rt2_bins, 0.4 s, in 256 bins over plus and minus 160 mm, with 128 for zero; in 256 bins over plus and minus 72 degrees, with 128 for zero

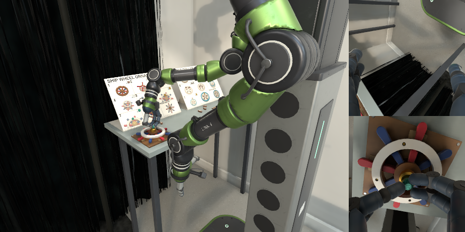R 448 106 853, 3 -4 -100, 36 -93 5, 5, tips 0 -11 129, 12 11 130, -12 11 131. L 177 138 738, 34 -60 -72, -17 71 -68, 126, tips 0 75 145, 12 -74 147, -12 -74 147. Base. Camera -269 586 1225, 71 -61 -35, -67 -74 -4

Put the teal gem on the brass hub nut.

0 129 127 128 128 128 128 255 128 128 128 128 128 128 128 128 128 128 128 128 128 128 128 0 128 128 128 128 128 128 128 128 128 128 128 128
